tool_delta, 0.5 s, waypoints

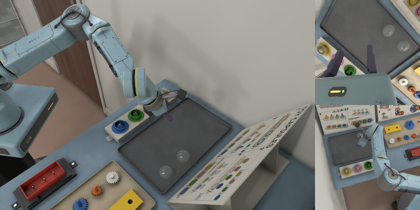R 36 599 531, 53 84 7, 13 0 -99, 60. Base. Camera 742, -1 71 70, 100 1 0

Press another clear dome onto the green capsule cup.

R483603582491499514500 B500500500
